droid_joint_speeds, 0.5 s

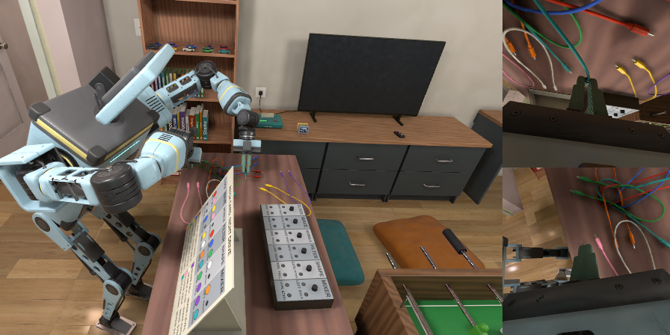R joints 139 14 -94 111 -68 52 -10, 360 115 115, -14 52 -84, 97 24 -1, 0. L joints -18 132 40 101 139 -44 130, 554 226 78, 17 -51 -84, 95 30 1, 7. Torso joints 344. Base. Camera 844 -774 781, -22 80 -55, 95 30 7

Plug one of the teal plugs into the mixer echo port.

[-0.16, -0.52, -0.09, -0.52, -0.12, -0.15, 0.01, 1.00, -0.13, 0.16, 0.23, -0.40, -0.09, -0.70, -0.55, 1.00, 0.001, 0.000, 0.000, 0.000]
